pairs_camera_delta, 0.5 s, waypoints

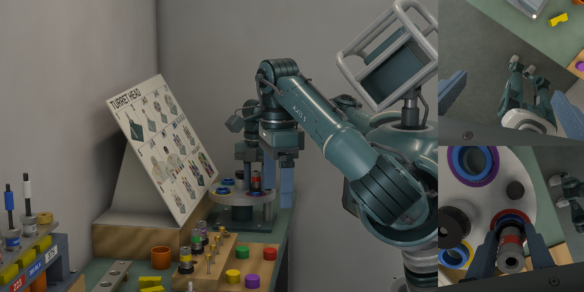R 103 109 1975, 1 97 23, 92 8 -39, 35. L 106 82 1287, 1 97 23, -16 -22 96, 110. Base. Camera 1670, -1 -97 -23

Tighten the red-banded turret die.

R: position x=-1 y=+0 z=+1 rotation rx=+0.0 ry=+9.4 rz=+2.6 grip=-35 | L: position x=+0 y=+0 z=+0 | base forward=+0 left=+0 turn_left=+0.0
